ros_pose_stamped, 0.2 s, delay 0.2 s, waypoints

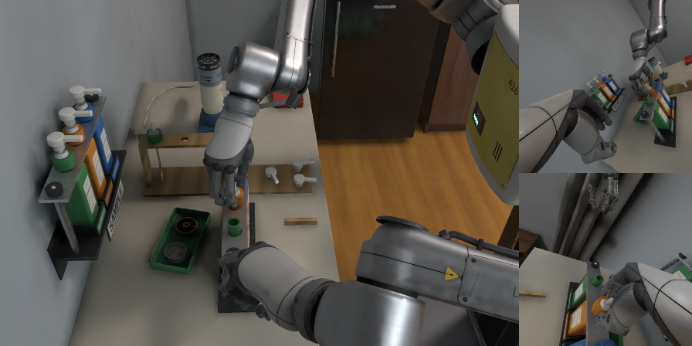R 618 100 971, 0 3 -100, 47 88 3, 24, tips 15 31 134, 26 71 135, 7 71 135, -11 47 60. L 587 394 1063, 30 -30 -91, -64 64 -42, 30, tips 15 -28 134, 26 -73 135, 7 -74 135, -11 -43 71. Base. Camera 575 807 1638, 0 -75 -66, -100 2 -2
right_pose: {position: {x: 0.6184, y: 0.1003, z: 0.9708}, orientation: {x: -0.244, y: -0.970, z: -0.015, w: 0.003}}
right_gripper: {position: 0.0242}
right_thumb: {thumb_x: 0.0154, thumb_y: 0.0310, thumb_z: 0.1338}
right_index: {index_x: 0.0258, index_y: 0.0714, index_z: 0.1350}
right_middle: {middle_x: 0.0066, middle_y: 0.0714, middle_z: 0.1347}
right_ring: {ring_x: -0.0110, ring_y: 0.0470, ring_z: 0.0601}
left_pose: {position: {x: 0.5867, y: 0.3944, z: 1.0634}, orientation: {x: -0.373, y: 0.902, z: -0.201, w: 0.083}}
left_gripper: {position: 0.0297}
left_thumb: {thumb_x: 0.0147, thumb_y: -0.0275, thumb_z: 0.1344}
left_index: {index_x: 0.0257, index_y: -0.0732, index_z: 0.1351}
left_middle: {middle_x: 0.0066, middle_y: -0.0736, middle_z: 0.1353}
left_ring: {ring_x: -0.0108, ring_y: -0.0432, ring_z: 0.0711}
base: {forward: 0.0000, left: 0.0000, turn_left: 0.000}

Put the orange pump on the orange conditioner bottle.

right_pose: {position: {x: 0.6187, y: 0.1003, z: 0.9701}, orientation: {x: -0.525, y: -0.851, z: -0.017, w: -0.006}}
right_gripper: {position: 0.0093}
right_thumb: {thumb_x: 0.0154, thumb_y: 0.0600, thumb_z: 0.1228}
right_index: {index_x: 0.0232, index_y: 0.0562, index_z: 0.1300}
right_middle: {middle_x: 0.0063, middle_y: 0.0583, middle_z: 0.1297}
right_ring: {ring_x: -0.0110, ring_y: 0.0470, ring_z: 0.0602}
left_pose: {position: {x: 0.5877, y: 0.3935, z: 1.0633}, orientation: {x: -0.373, y: 0.902, z: -0.201, w: 0.083}}
left_gripper: {position: 0.0309}
left_thumb: {thumb_x: 0.0143, thumb_y: -0.0268, thumb_z: 0.1344}
left_middle: {middle_x: 0.0067, middle_y: -0.0737, middle_z: 0.1353}
left_ring: {ring_x: -0.0109, ring_y: -0.0432, ring_z: 0.0712}
base: {forward: -0.0001, left: -0.0002, turn_left: 0.000}
